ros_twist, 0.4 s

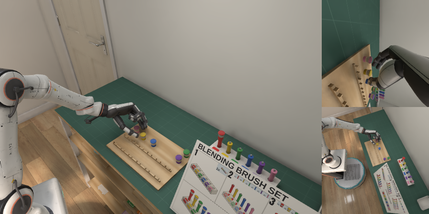R 603 219 62, 38 -67 -64, 87 50 -1, 46, tips 21 33 177, 33 100 178, 9 100 178, -14 57 94, -31 55 85. Camera 307 -573 856, 37 69 -62, 86 -50 -4

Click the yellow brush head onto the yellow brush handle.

twist: {linear: {x: 0.019, y: -0.029, z: -0.058}, angular: {x: 0.00, y: -0.02, z: 0.00}}
gripper: {position: 0.042}
thumb: {thumb_x: 0.002, thumb_y: 0.005, thumb_z: 0.000}
index: {index_x: 0.000, index_y: -0.003, index_z: 0.000}
middle: {middle_x: 0.000, middle_y: -0.006, middle_z: 0.000}
ring: {ring_x: 0.000, ring_y: 0.000, ring_z: 0.000}
little: {little_x: 0.000, little_y: 0.000, little_z: 0.000}
